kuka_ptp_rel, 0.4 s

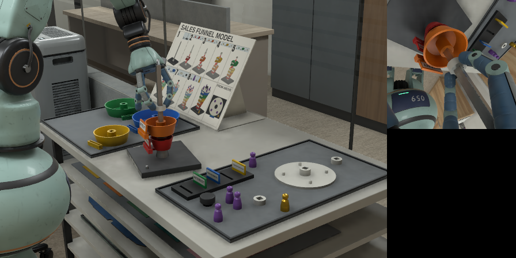R joints -25 20 120 -38 51 143, 364 56 941, 1 -46 -89, 1 -89 46, 87, tips 0 -112 126, 20 9 149, -19 8 148. Torso joints 275. Base. Camera -327 -1188 1389, 51 79 -34, 83 -55 -3

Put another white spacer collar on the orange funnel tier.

PTP_REL {A1 0.17, A2 3.72, A3 0.39, A4 -2.40, A5 -3.23, A6 3.40}
GRIP(72.2)
